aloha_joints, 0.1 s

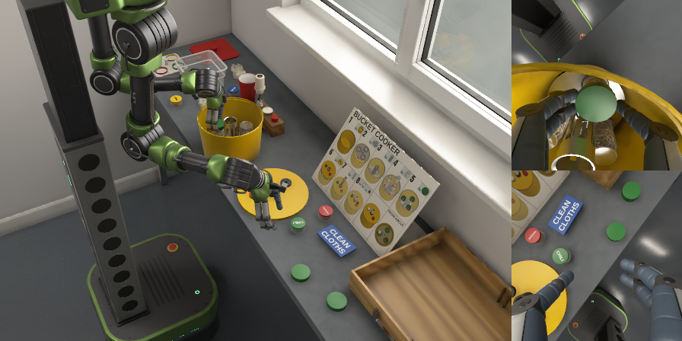R joints 62 -18 121 44 -93 75, 312 -468 959, 25 -27 -93, -75 -66 -1, 66, tips 0 -42 146, 12 41 147, -12 41 147. L joints -36 -10 107 -40 -91 -100, 384 84 903, 0 0 -100, 69 72 0, 51, tips 0 35 146, 12 -34 147, -12 -33 147. Torso joints 754. Base. Camera -252 -1405 2152, 35 65 -68, 88 -48 -1
[-0.637, -0.176, 1.874, -0.692, -1.584, -1.753, 0.41, 0.000, 0.035, 0.146, 0.012, -0.034, 0.147, -0.012, -0.033, 0.147, 1.089, -0.309, 2.106, 0.773, -1.615, 1.305, 0.52, 0.000, -0.042, 0.146, 0.012, 0.041, 0.147, -0.012, 0.041, 0.147, 0.754, 0.000, 0.000, 0.000]

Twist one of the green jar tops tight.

[-0.637, -0.176, 1.874, -0.693, -1.584, -1.753, 0.26, 0.000, -0.007, 0.125, 0.012, 0.000, 0.135, -0.012, 0.000, 0.135, 1.089, -0.309, 2.105, 0.773, -1.614, 1.305, 0.52, 0.000, -0.042, 0.146, 0.012, 0.041, 0.147, -0.012, 0.041, 0.147, 0.754, 0.000, 0.000, 0.000]
